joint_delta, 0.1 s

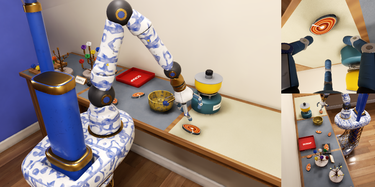R joints 30 12 -18 135 21 11 -83, 339 -297 950, 27 -29 -92, 94 31 18, 76, tips 0 -46 147, 40 23 147, -40 23 146. Torso joints 550. Base. Camera -633 -614 1631, 74 45 -50, 50 -86 -3

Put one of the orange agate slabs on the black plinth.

R520510508515566480554501i500500500m500500500 B500500500
